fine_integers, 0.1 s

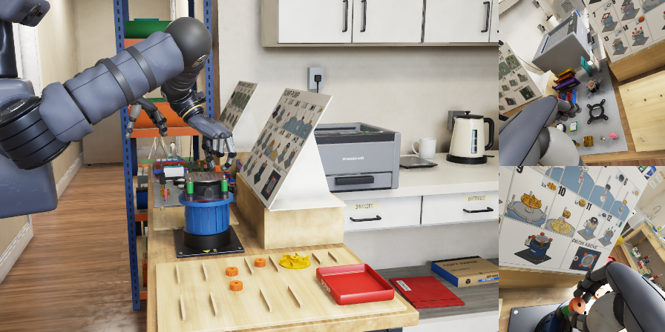R 528 -57 196, 2 -3 -100, 58 -81 4, 18, tips 16 30 124, 24 63 125, 6 63 125, -10 40 60, -21 40 55. L 471 306 240, 0 0 -100, -100 0 0, 96, tips 15 12 123, 21 -106 124, 4 -106 125, -13 -107 122, -28 -104 102. Base. Camera -62 -1149 446, 52 83 -20, 85 -53 -1
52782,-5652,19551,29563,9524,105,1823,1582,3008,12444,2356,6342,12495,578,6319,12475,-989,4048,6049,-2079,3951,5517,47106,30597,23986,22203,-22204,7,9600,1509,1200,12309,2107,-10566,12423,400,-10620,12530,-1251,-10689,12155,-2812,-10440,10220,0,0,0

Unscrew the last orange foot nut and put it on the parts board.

52861,-5809,19638,26390,16398,365,364,1589,4320,12074,2272,5797,12341,581,5884,12319,-998,4058,5923,-2079,3951,5317,47137,30518,23998,22213,-22212,-10,9600,1510,1197,12310,2107,-10566,12423,400,-10620,12530,-1251,-10689,12155,-2812,-10440,10220,3,22,-1
